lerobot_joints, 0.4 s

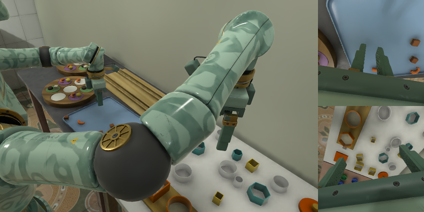R joints 155 62 -125 79 -120 134 -167, 497 -470 295, -1 0 -100, 77 64 0, 110. L joints 83 23 -68 106 127 -137 -70, 480 79 71, -1 0 -100, -31 -95 0, 22. Torso joints 217. Base. Camera 117 -653 634, 56 58 -59, 74 -67 5
{"right_j1.pos": 155.2, "right_j2.pos": 61.6, "right_j3.pos": -125.3, "right_j4.pos": 79.1, "right_j5.pos": -120.0, "right_j6.pos": 134.3, "right_j7.pos": -167.0, "right_grip.pos": 100, "left_j1.pos": 83.2, "left_j2.pos": 23.4, "left_j3.pos": -68.1, "left_j4.pos": 105.6, "left_j5.pos": 127.2, "left_j6.pos": -137.5, "left_j7.pos": -69.8, "left_grip.pos": 20, "t1.pos": 217.0, "forward.pos": 0.0, "left.pos": 0.0, "turn_left.pos": 0.0}

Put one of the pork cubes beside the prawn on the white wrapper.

{"right_j1.pos": 155.4, "right_j2.pos": 61.5, "right_j3.pos": -125.3, "right_j4.pos": 79.0, "right_j5.pos": -120.1, "right_j6.pos": 134.5, "right_j7.pos": -167.2, "right_grip.pos": 100, "left_j1.pos": 84.3, "left_j2.pos": 8.0, "left_j3.pos": -72.7, "left_j4.pos": 96.2, "left_j5.pos": 121.4, "left_j6.pos": -134.0, "left_j7.pos": -60.7, "left_grip.pos": 20, "t1.pos": 215.9, "forward.pos": 0.0, "left.pos": -0.1, "turn_left.pos": 0.0}
